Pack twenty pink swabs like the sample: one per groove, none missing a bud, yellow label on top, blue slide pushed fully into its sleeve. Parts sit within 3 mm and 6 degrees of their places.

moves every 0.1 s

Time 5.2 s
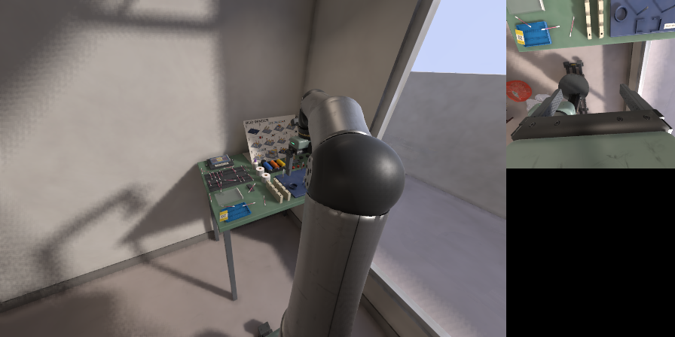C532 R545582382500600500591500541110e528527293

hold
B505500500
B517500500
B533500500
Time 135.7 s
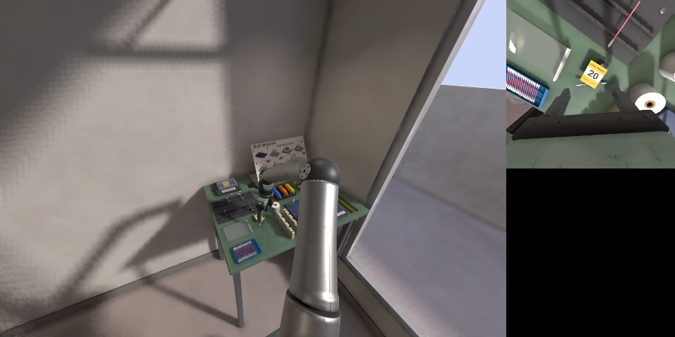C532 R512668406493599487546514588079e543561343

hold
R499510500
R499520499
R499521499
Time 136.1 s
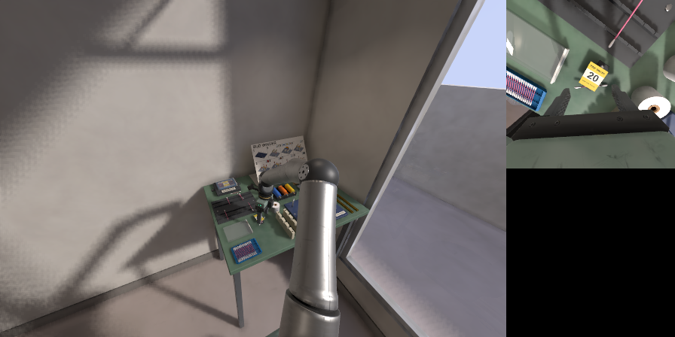C532 R512672406493599487546514588079e543562344

R500515498
R500508499
R500503500
R500502500500501500500
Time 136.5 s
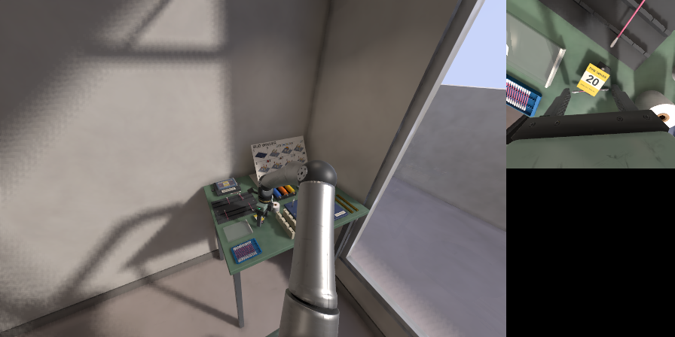C532 R512676406494599488546514588079e543564345

hold
hold
R500502500499500500490
hold
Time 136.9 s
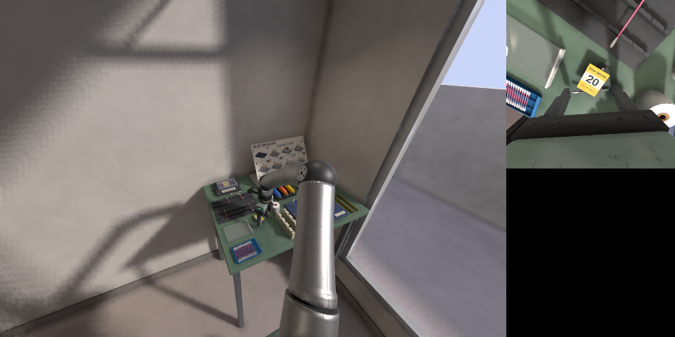C532 R512676406494599488547513587071e542564345

hold
hold
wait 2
R508497495
R515492491500501500500
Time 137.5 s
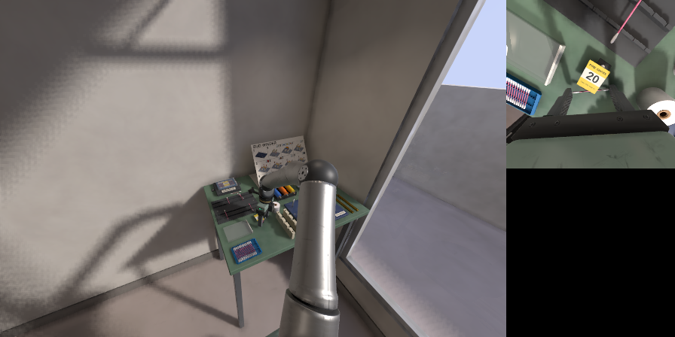C532 R515675404494599488547514587071e543563344

R511484490501507500500e509485486
R500479489501513500500
R495486487500521500500
R494495485501528499500
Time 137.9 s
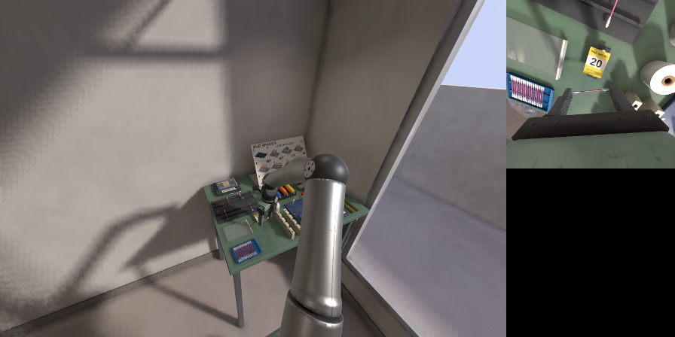C532 R515669399492599491567512573071e544556338

R494499484501531498500
R494498484501531498500
R494499485501531499500
R494499484501531499500
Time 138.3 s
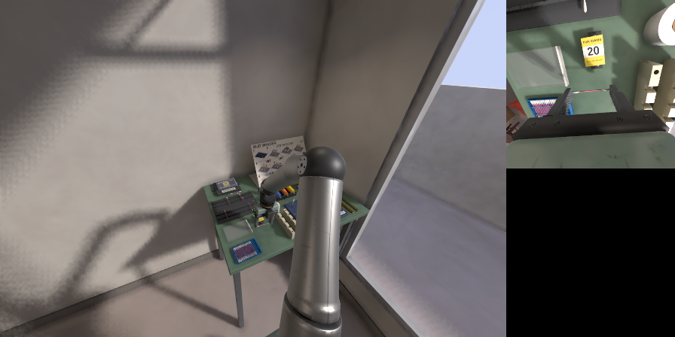C532 R512669392491600497594509534071e538548332

R494499484500531498500
R494499484500531498500
R494499484500531498500
R494499484500531498500
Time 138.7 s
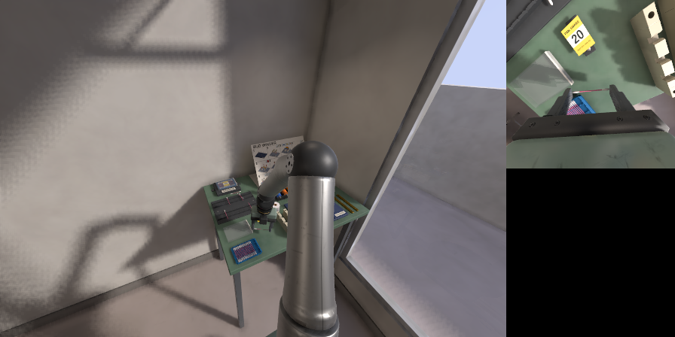C532 R509668385494600501599506487071e529543327

R493500485499531498500
R494500484499531498500
R494501484499531498500
R494501484499531498500
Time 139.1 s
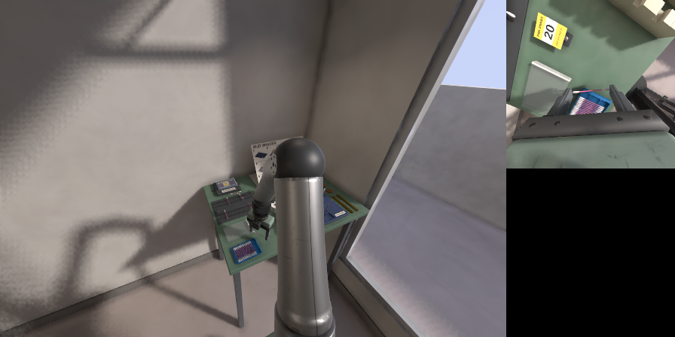C532 R507668378497600502582503443071e521539322

R494502485499531498500
R494502485499531499500
R494502484498528499500
R495502485498522499500
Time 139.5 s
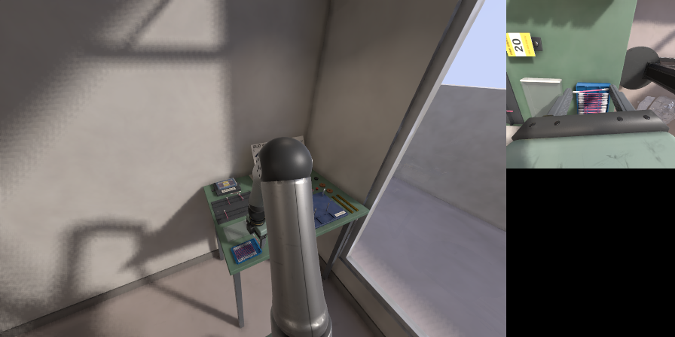C532 R504669371500600500550500413071e514537319

R496502491499513500500e498499497
R499501497500504500500
hold
hold
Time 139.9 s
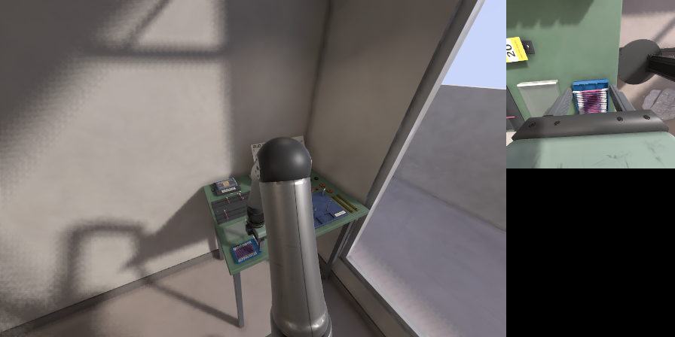C532 R504669370500600500543500410071e513537318

R495505498
R491510496
R493512497
R497511499
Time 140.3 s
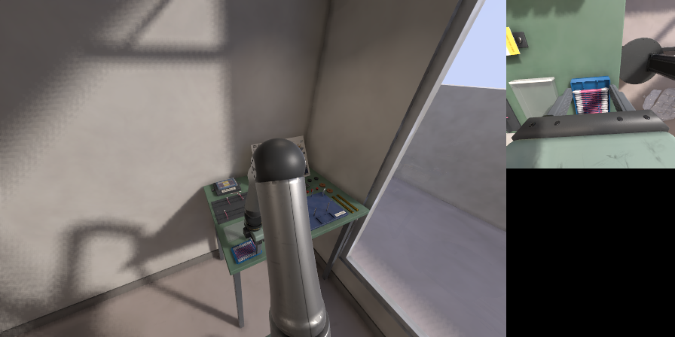C532 R501673368500600500543500410071e511538320

R499508500
R499504499500500500504
hold
hold
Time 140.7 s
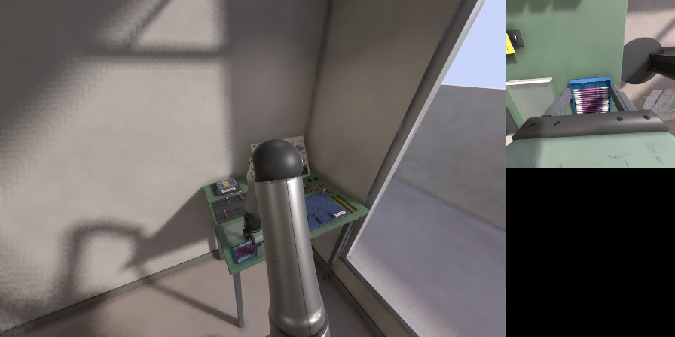C532 R501675368500600500543500410075e511540321

hold
R500491503
R498482509500498500500
R493483523500489498500
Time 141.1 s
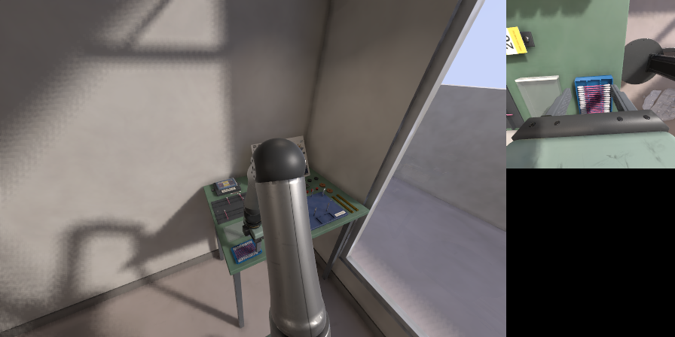C532 R500670371501600500546500411075e511538319

R489488537499479496460
R487494545499474495460
R487496547500471495460
R486497548501470495483
